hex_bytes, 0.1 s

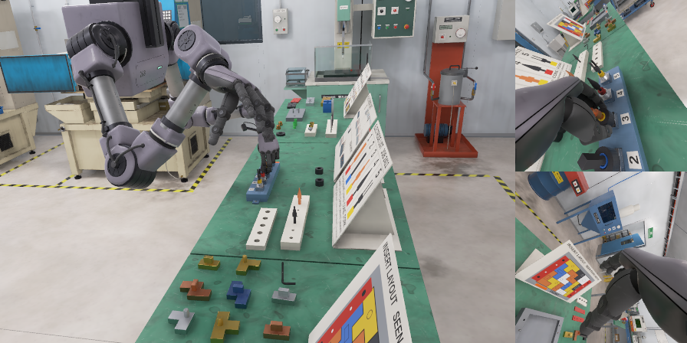R -45 222 727, -9 82 -57, 89 -19 -41, 96, tips 15 -12 123, 26 105 124, 5 106 125, -16 106 122, -40 102 103. L -3 600 1511, 1 100 1, -13 -1 99, 26, tips 15 -26 124, 22 -69 126, 5 -66 125, -11 -40 62, -27 -38 56. Base. Camera 666, -2 38 93, 100 6 0

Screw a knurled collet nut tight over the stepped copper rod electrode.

8008008008008008000008008008008008008008008008008008008008008008008038018088038055B6B7D800800800800800800800800800800800800800800800800800800
